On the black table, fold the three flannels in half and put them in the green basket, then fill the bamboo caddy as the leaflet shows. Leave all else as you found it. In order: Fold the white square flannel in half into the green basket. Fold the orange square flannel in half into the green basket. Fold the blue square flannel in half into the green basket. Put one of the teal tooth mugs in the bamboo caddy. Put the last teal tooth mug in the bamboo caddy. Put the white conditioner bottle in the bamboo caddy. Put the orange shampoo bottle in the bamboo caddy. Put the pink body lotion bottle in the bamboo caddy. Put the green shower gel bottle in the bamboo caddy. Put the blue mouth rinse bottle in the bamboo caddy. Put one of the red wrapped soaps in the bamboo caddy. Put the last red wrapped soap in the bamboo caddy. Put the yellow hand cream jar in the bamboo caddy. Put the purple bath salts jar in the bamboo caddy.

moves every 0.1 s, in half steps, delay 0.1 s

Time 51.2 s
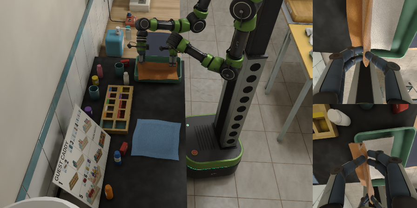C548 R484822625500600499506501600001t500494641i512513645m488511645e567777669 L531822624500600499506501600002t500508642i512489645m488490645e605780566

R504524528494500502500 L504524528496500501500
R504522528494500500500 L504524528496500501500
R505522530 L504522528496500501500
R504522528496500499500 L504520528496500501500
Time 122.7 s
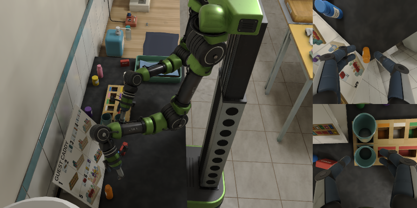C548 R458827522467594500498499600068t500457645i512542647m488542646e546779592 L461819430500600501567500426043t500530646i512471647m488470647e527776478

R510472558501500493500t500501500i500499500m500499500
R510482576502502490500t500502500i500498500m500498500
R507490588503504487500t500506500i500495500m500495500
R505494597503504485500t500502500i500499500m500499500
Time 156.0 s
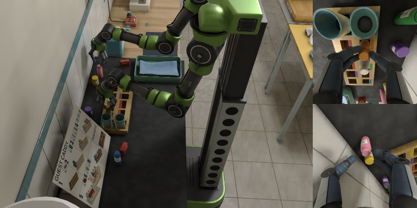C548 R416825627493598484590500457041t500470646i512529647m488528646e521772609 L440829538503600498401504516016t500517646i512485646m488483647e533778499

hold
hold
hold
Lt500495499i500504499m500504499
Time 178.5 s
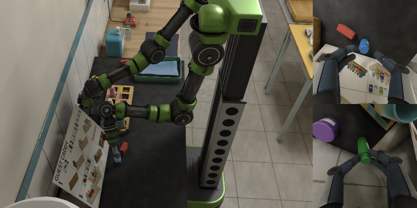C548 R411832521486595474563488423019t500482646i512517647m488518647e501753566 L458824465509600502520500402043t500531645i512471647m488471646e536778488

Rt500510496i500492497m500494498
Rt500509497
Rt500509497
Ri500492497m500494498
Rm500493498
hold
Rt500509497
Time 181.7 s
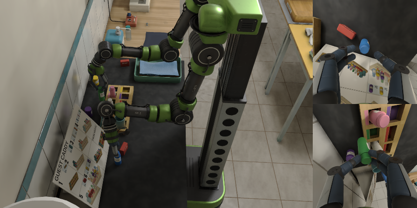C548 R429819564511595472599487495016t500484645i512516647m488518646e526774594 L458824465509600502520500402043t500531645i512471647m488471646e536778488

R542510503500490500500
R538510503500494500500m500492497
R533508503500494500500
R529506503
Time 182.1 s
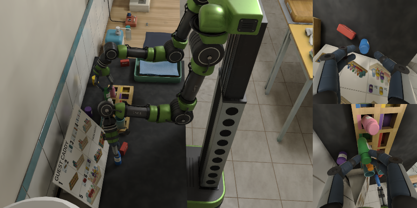C548 R436821565513596473599487501016t500484645i512516647m488518646e531776595 L458824465509600502520500402043t500531645i512471647m488471646e536778488

R527506504499496498500
R520504503
R514502502500498500500
hold
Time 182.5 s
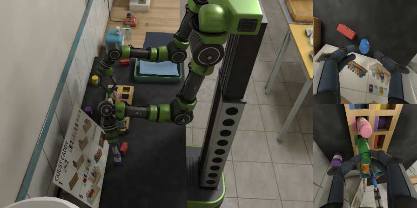C548 R440822565514595473599487504016t500483645i512516647m488517646e535777596 L458824465509600502520500402043t500531645i512471647m488471646e536778488

hold
hold
R503500501501500502500
R504500500503500501500
R504502500504500503500
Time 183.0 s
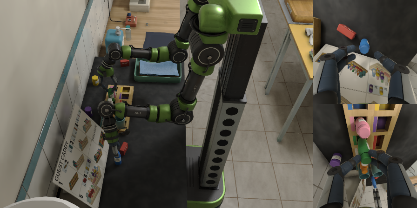C548 R441822565513596474599487504016t500483645i512516647m488517646e536777596 L458824465509600502520500402043t500531645i512471647m488471646e536778488

R504504498
R502506499
R503506501
R503506501
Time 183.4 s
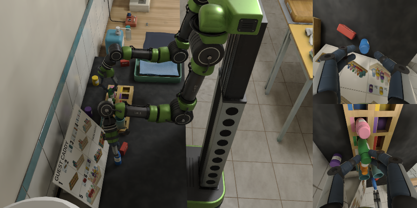C548 R441823565512596475599488504016t500483645i512516647m488517646e536777596 L458824465509600502520500402043t500531645i512471647m488471646e536778488

R503508501
R503508501
R503510501
R503510501
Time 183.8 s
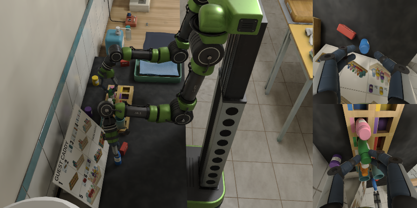C548 R441825565513596475599488504016t500483645i512516647m488517646e536777596 L458824465509600502520500402043t500531645i512471647m488471646e536778488

R503512501
R503514501
R503514501
R503514501
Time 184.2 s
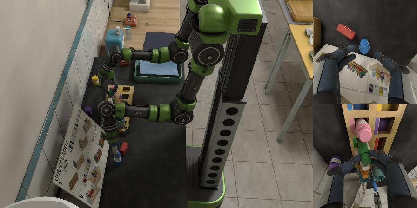C548 R441827565513596475599488504016t500483645i512516647m488517646e536777596 L458824465509600502520500402043t500531645i512471647m488471646e536778488

R502514499
R502512499
R503510501
hold
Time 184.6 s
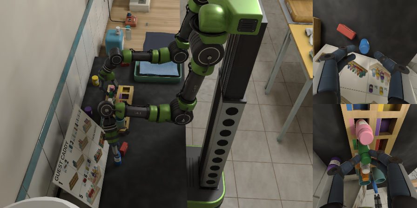C548 R441830565513596475599488504016t500483645i512516647m488517646e536777596 L458824465509600502520500402043t500531645i512471647m488471646e536778488

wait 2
Rt500505498i500496499m500496499
Rt500499500i500500501m500500501
Rt500498500i500502500m500502500
Rt500497500i500503500m500503500
Rt500497500i500504499m500504499
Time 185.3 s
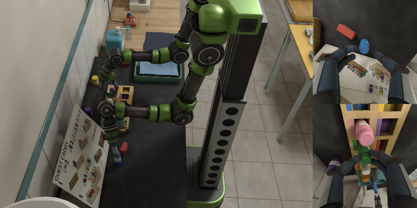C548 R441830565512596475599488504020t500482645i512517647m488519647e537777596 L458824465509600502520500402043t500531645i512471647m488471646e535778488

Rt500492500i500508500m500508500
R502500499t500491500i500509500m500508500
Ri500507500m500505500
hold
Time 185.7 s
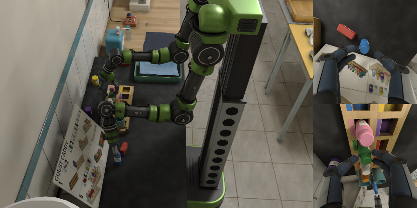C548 R441831565513596475599488504037t500473645i512526647m488527646e537777596 L458824465509600502520500402043t500531645i512471647m488471646e535778488

hold
R501494502
R501484502
R500474500
R500468500
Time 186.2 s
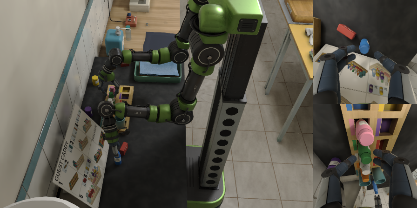C548 R441829565512596475599488504039t500471645i512528647m488527646e536777596 L458824465509600502520500402043t500531645i512471647m488471646e536778488

R503464501
R504460503
R507456510502504499500m500501500
R508456520506510499500
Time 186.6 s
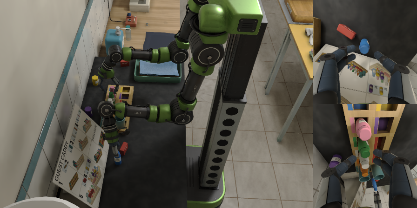C548 R441824565512596475599488504039t500471645i512528647m488527646e536777596 L458824465509600502520500402043t500531645i512471647m488471646e536778488

R511460535508518498500
R513466547512524496500
R513474561513530498500t500499500i500501500m500501500
R513478570514534497500
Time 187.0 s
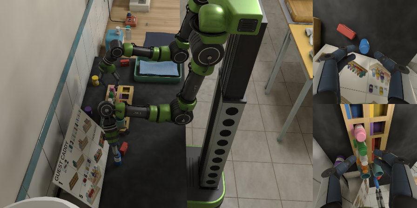C548 R442817570511597478599487495039t500471645i512528647m488528646e537778597 L458824465509600502520500402043t500531645i512471647m488471646e536778488

R512482572515538499500
R511484575515540499500
R511492578515542499500
R507498580513542498500
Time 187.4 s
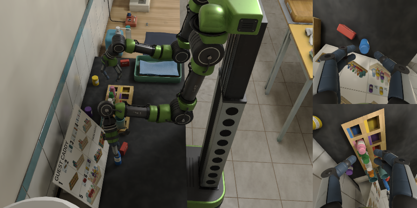C548 R444814584508599485594488469041t500471645i512528647m488529646e540778598 L458824465509600502520500402043t500531645i512471647m488471646e535778488

R507502584511542499500
R507504588511544499500
R510508594511544499500
R513510595509542500500
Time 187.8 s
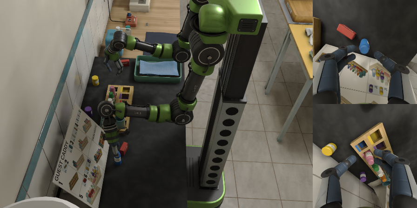C548 R445814597505599489585490448041t500471645i512528647m488529646e541778599 L458824465509600502520500402043t500531645i512471647m488471646e535778488

R513510596509540500500
R518510596508540498500
R521512597508540498500
R522514596506542499500
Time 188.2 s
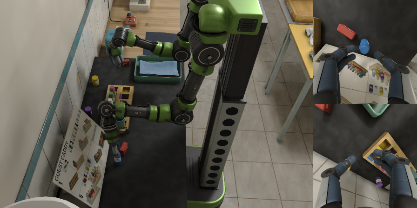C548 R447816613504600493569492428041t500471645i512528647m488529646e541778601 L458824465509600502520500402043t500531645i512471647m488471646e535778488

R524516595507542501500
R525518593507542501500
R525522588507542501500
R519528580505538502500
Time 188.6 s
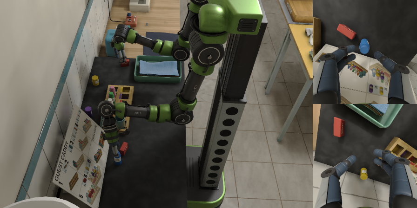C548 R450819630502600495549495413041t500471645i512528647m488529646e542778603 L458824465509600502520500402043t500531645i512471647m488471646e535778488

R511534571505532502500
R506538560505526502500
R503538550505522502500 L502500499
R502536544503518501500
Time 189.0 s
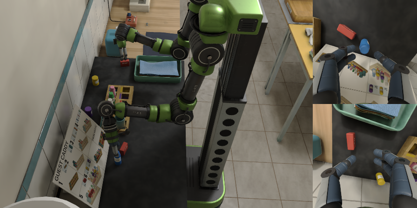C548 R452826644501600498529498404041t500471645i512528647m488529646e540778605 L458824465509600502520500402043t500531645i512471647m488471646e535778488

R503532537503516501500
R501528533503514501500
R501526529503512501500
R501524524501510502500
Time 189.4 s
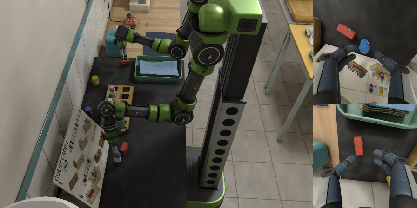C548 R452831651500600499519499402041t500471645i512528647m488529646e538778607 L458824465509600502520500402043t500531645i512471647m488471646e536778488

R505518518
R503510510500504500500
hold
hold
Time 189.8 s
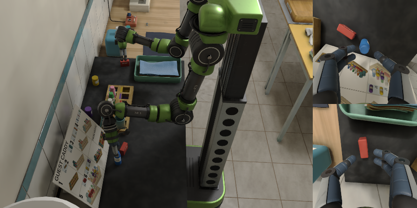C548 R453835654500600499516499401041t500471645i512528647m488529646e537777608 L458824465509600502520500402043t500531645i512471647m488471646e536778488

hold
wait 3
R503498496
hold
hold
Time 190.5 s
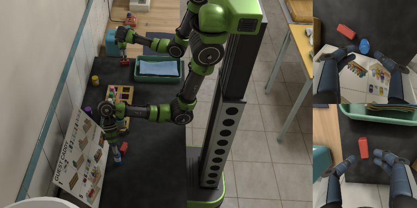C548 R452834654500600500515500401041t500471645i512528647m488529646e537777608 L458824465509600502520500402043t500531645i512471647m488471646e536778488

hold
L502506499
L504514500
L504522500
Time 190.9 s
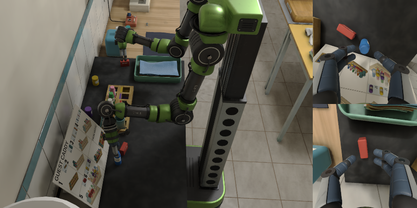C548 R453834653500600500515500401041t500471645i512528647m488529646e537777607 L458825465509600502520500402043t500531645i512471647m488471646e536778488

L504526500
L502526499
L502524499
L502522499
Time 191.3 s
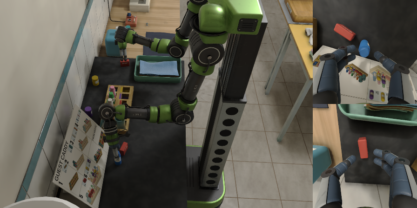C548 R453834653500600500515500401041t500471645i512528647m488529646e537777607 L458830465509600502520500402043t500531645i512471647m488471646e536779488

L502518499
hold
hold
hold
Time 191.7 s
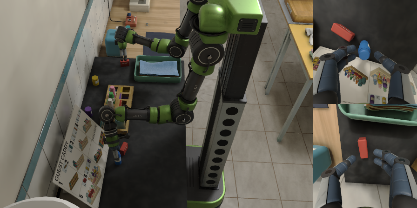C548 R453834653500600500515500401041t500471645i512528647m488529646e537777607 L458832465509600502520500402043t500531645i512471647m488471646e536779488

hold
Lt500496500i500505500m500504500
hold
Lt500496500i500505500m500504500
Lt500496500i500505500m500504500
Lt500496500i500505500m500504500
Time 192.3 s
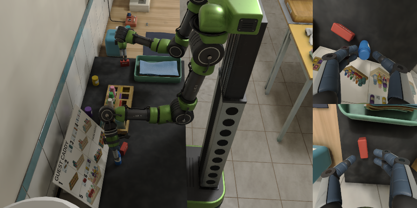C548 R453834653500600500515500401041t500471645i512528647m488529646e537777607 L458832465509600502520500402034t500526645i512476647m488475646e536779488

Lt500496500i500505500m500504500
Lt500496500i500505500m500504500
Lt500496500i500505500m500504500
Lt500496500i500505500m500504500
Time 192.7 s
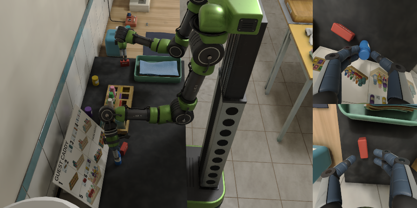C548 R453834653500600500515500401041t500471645i512528647m488529646e537777607 L458832465509600502520500402024t500521645i512482647m488480646e536779488

Lt500496500i500505500m500504500
Lt500496500i500505500m500504500
Lt500501500i500500499m500504500
Li500500499m500504500
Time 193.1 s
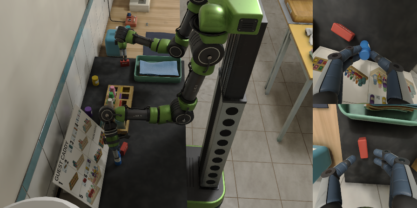C548 R453834653500600500515500401041t500471645i512528647m488529646e537777607 L458832465509600502520500402018t500519646i512484647m488484646e536779488

Lt500498499i500503499m500499500
Lt500493498i500506499m500501499
Lt500492498
Li500506498m500504499
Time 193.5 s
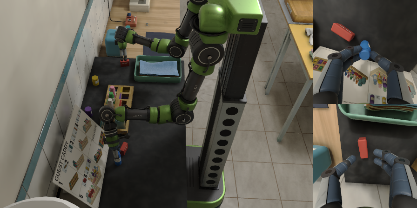C548 R453834653500600500515500401041t500471645i512528647m488529646e537777607 L458832465509600502520500402017t500518645i512485647m488484646e536779488

Lt500493498i500507498
Lm500505499
hold
Li500508497
hold
L504494500
L506486499
L510476497502500499500
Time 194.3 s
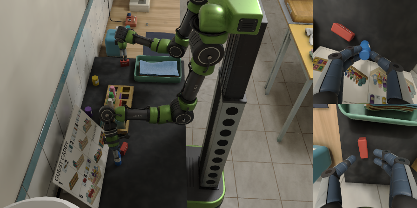C548 R453834653500600500515500401041t500471645i512528647m488529646e537777607 L459832465509600502520500402016t500518645i512485647m488484646e536779489

L510468497
L508462498
L504456498502500504500t500492497i500508497m500505498
L502452504499498512500t500491497i500509497
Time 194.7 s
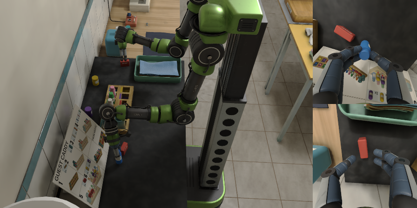C548 R453834653500600500515500401041t500471645i512528647m488529646e537777607 L460827464509600503520501402016t500518645i512485647m488484646e537779488

L506452512498496521500m500506498
L516458523497494529500
L531466534496490531500
L543474541497486533500
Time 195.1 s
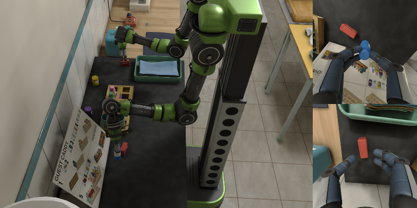C548 R452835653500600500515500401041t500471645i512528647m488529646e537777607 L461819467497600502522502403016t500518645i512485647m488485646e545780489

L554480544497484533500
L560484543499482534500
L565484543499480534500
L560482543500478536500
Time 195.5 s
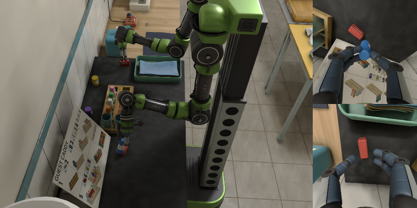C548 R453834653500600500515499401041t500471645i512528647m488529646e537777607 L469815474477597498531506405016t500518645i512485647m488485646e563779489

L550480542503476537500
L538482543509476536500
L526486552516476532500
L522492565524478528500
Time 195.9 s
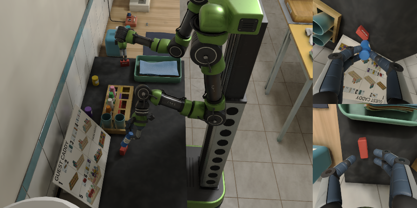C548 R453834653500600500515499401041t500471645i512528647m488529646e537777607 L476813481459591495541514410016t500518645i512485647m488485646e575777486

L523498576532480524500
L526502581538480517500
L529502582542482512500
L531504583544482507500
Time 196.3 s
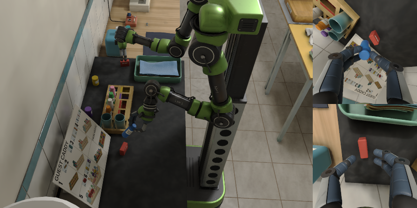C548 R452834653500600500515500401041t500471645i512528647m488529646e537777607 L480812495445583505549537421016t500518645i512485647m488485646e583774479

L534504584544482502500
L535504581544482498500
L536502578542480494500
L534502575540478491500
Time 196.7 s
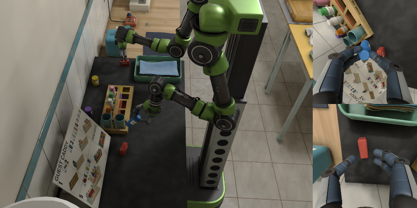C548 R453834653500600500515500401041t500471645i512528647m488529646e537777607 L485812510442579519556556439016t500518645i512485647m488485646e585772474

L531502574539476489500i500510496
L524500560530480489500
L514500536519488493500
hold
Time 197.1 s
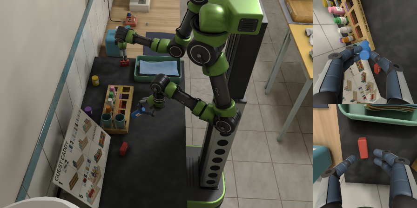C548 R453834653500600500515500401041t500471645i512528647m488529646e537777607 L490813522444578528567563460016t500518645i512486647m488485646e584772472

L504500503
hold
hold
L502502530512492494500
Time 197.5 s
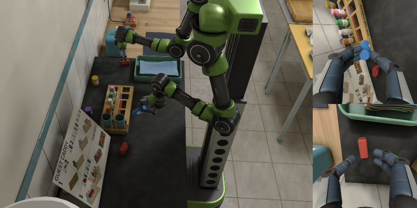C548 R453834653500600500515499401041t500471645i512528647m488529646e537777607 L490813523444578529568563462016t500518645i512486647m488485646e584772472

L501504560523484488500
L497506587531478482500
L493506596532478479500
L488506600530480476500
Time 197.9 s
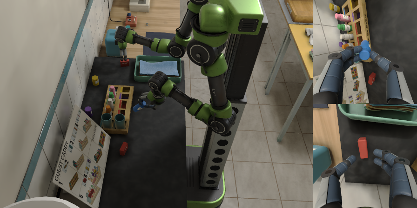C548 R453834653500600500515500401041t500471645i512528647m488529646e537777607 L490814535447578534576561479016t500518645i512486647m488485646e577775473

L487504601527480475500
L481502599524482472500
L478500597522482473500
L469500592518482473500
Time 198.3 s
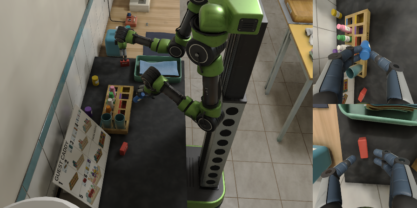C548 R453834653500600500515500401041t500471645i512528647m488529646e537777607 L487815553455580540587550497016t500518645i512486647m488485646e564779481

L462500589511480474500
L450504582505478475500
L442506575500476473500
L438510568495478473500
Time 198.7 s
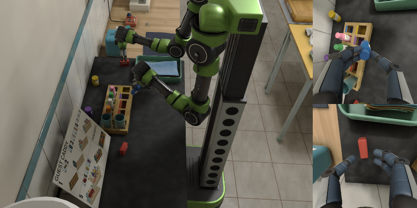C548 R453835653500600500515500401041t500471645i512528647m488529646e537777607 L479816568463585538593536511016t500518645i512486647m488485646e549780492

L438512563490478471500
R502498499 L439512561485480470500
L438510559482482469500
L439504556479484468500
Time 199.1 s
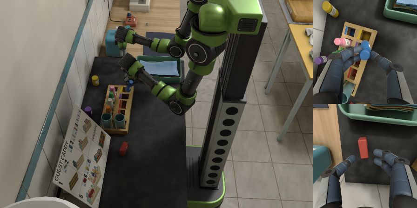C548 R453835654500600500515500401041t500471645i512528647m488529646e537777607 L469818577473592529596522519016t500518645i512486647m488485646e536778502

L440500553476486467500
L441494551474488466500
L442494545475490468500
L446496535482492478500
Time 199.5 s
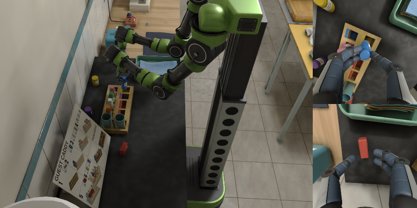C548 R452835654500600500515500401041t500471645i512529647m488529646e537777607 L459819587491599513597506525016t500518645i512486647m488485646e517768518

L450502521489494488500
L457506508
L461508502501496502500
L466508499
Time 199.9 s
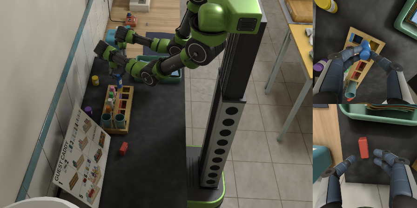C548 R452835654500600499515499401041t500471645i512528647m488529646e537777607 L449820591498600506596500529016t500518645i512486647m488485646e501755529

L470510498
L473508496502498504500
L478508496
L487504496502500504500
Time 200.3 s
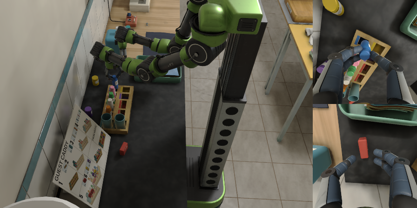C548 R452835654500600499515499401041t500471645i512528647m488529646e537777607 L444822591497600507595501530016t500518645i512486647m488485646e498752530

Lt500492498i500511496
hold
hold
hold
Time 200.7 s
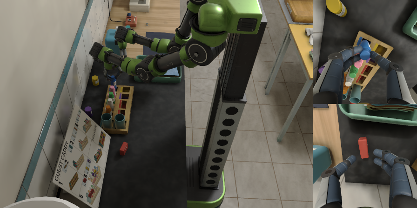C548 R453835654500600499515499401041t500471645i512528647m488529646e537777607 L443822590496600508595502530016t500518646i512486647m488485646e497751530

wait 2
L504500498499500498500
L504502498
L504504498497500499500
L504504498
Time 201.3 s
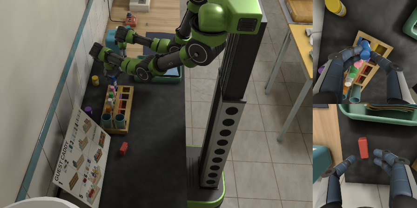C548 R452835654500600499515499401041t500471645i512528647m488529646e537777607 L443823590497600508595501530016t500518646i512486647m488485646e497751530

L504506498
L504506498
L501506497
L501508497
